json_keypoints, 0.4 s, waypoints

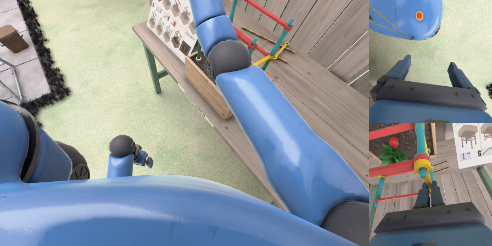R 728 16 1043, 43 -44 -79, 71 70 -1, 11. L 212 238 619, 0 0 -100, 0 100 0, 94. Base. Camera 91 12 1338, 43 9 -90, 19 -98 0
{"right": {"points": [676.7, 69.0, 1138.1, 717.1, 5.7, 1043.2, 738.9, 27.3, 1043.1]}, "left": {"points": [211.7, 238.1, 739.2, 211.7, 295.1, 619.2, 211.8, 181.1, 619.2]}, "base": [0.0, 0.0, 0.000]}

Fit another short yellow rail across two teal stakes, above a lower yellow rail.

{"right": {"points": [676.9, 68.9, 1138.0, 713.5, 2.1, 1043.0, 742.5, 30.8, 1042.8]}, "left": {"points": [212.2, 237.5, 739.5, 212.2, 294.5, 619.5, 212.2, 180.5, 619.5]}, "base": [0.1, -0.1, 0.000]}
